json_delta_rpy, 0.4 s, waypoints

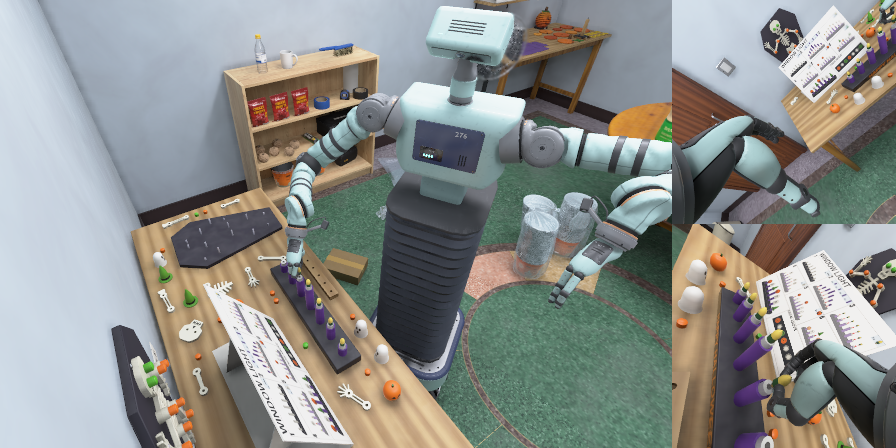R 455 -289 124, 1 0 -100, 97 25 1, 4, tips 14 26 90, 15 47 91, 5 38 55. L 419 350 372, 0 0 -100, -91 42 0, 81, tips 13 10 103, 18 -89 104, 3 -90 105. Base. Camera 1057 179 957, -67 -37 -65, -47 88 -2

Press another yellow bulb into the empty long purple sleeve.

{"right": {"position": {"x": -0.7, "y": 0.3, "z": -12.4}, "rotation": {"roll": -0.2, "pitch": -0.5, "yaw": 0.0}, "grip": 0.00, "thumb": {"thumb_x": 0.3, "thumb_y": 3.2, "thumb_z": -1.5}, "index": {"index_x": 1.0, "index_y": -3.6, "index_z": -1.8}, "middle": {"middle_x": 0.0, "middle_y": -0.5, "middle_z": 0.3}}, "left": {"position": {"x": -0.2, "y": -0.1, "z": 0.1}, "rotation": {"roll": -0.1, "pitch": 0.0, "yaw": 0.0}}, "base": {"forward": 0.0, "left": -0.1, "turn_left": 0.0}}
